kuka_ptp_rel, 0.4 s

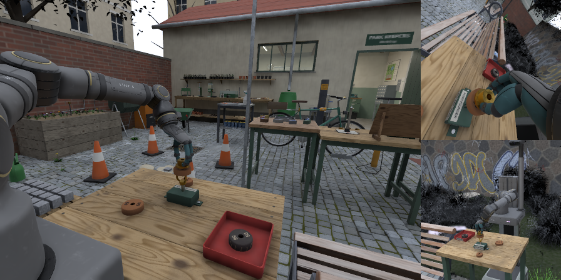R joints 129 -73 106 74 33 83 97, 523 8 138, 1 2 -100, -34 -94 -2, 23, tips 12 22 104, 19 59 105, 3 58 105. Torso joints 580. Base. Camera 0 -298 361, 90 36 -25, 38 -92 2

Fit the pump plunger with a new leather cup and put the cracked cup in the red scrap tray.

PTP_REL {A1 18.71, A2 -2.24, A3 8.13, A4 -23.42, A5 7.75, A6 20.97, A7 35.06}
GRIP(8.1)
